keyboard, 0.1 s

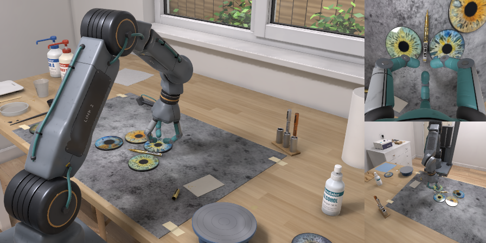R -82 607 1158, -24 97 7, 71 12 69, 25, tips 0 -21 133, 17 10 132, -17 10 132. Camera 665, -1 42 91, 100 1 0

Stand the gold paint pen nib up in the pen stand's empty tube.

> f4
